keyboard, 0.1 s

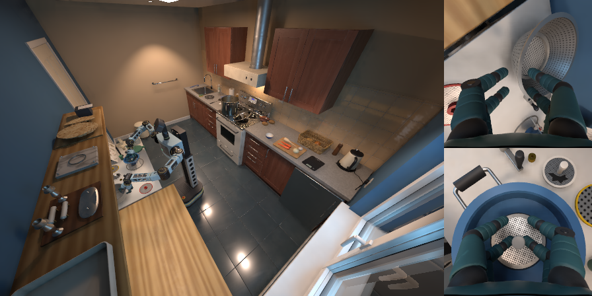R -1099 1238 1194, -2 85 -53, -100 0 2, 29, tips 19 -22 131, 19 23 131, -19 14 128, -19 -13 128. L -937 1209 759, -51 86 -2, -86 -51 -4, 30, tips 19 23 131, 19 -23 131, -19 -23 131, -19 23 131. Base. Camera 1330, 0 66 75, 100 0 0

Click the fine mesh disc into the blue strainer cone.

R> z4 thumb 0 -1 0 index 0 1 0 middle 0 2 1 ring 0 -2 0 L> a4 f7 s1 x3 thumb 0 -2 0 index 0 3 -1 middle 0 3 -1 ring 0 -3 -1
